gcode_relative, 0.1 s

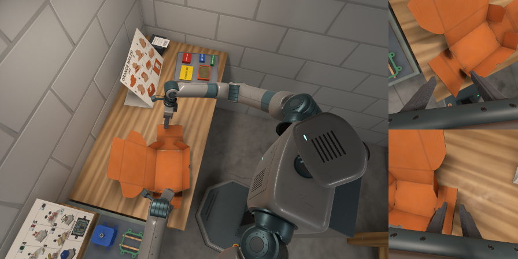R 636 -192 136, 4 29 -96, 40 -88 -25, 33. L 440 192 173, 11 -23 -97, -7 -97 22, 94. Base. Camera 287 305 1329, 14 -40 -90, -91 -41 4

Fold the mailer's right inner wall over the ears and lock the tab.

T1 G91 G1 X4.9 Y-2.9 Z3.3 A-0.4 B-1.7 C-0.3 S25.5
T2 G91 G1 X3.4 Y-7.5 Z-1.2 A0.6 B-1.9 C-6.1 S102.3
